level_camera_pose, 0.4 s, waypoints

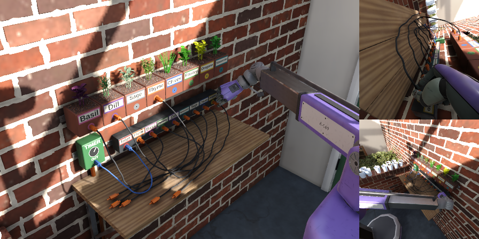R 190 787 1415, -40 79 47, -76 0 -65, 0, tips 18 44 122, 19 59 122, 7 34 75, -8 29 67, -17 30 59. Base. Camera 878, 0 53 85, 100 0 0
R548697604460579547424500435000t500500500i500500500m500500500r500500500l500500500 B500500500

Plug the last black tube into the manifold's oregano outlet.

R547697604460579547424500435017t497479500i496514501m499502512r499502510l499501510
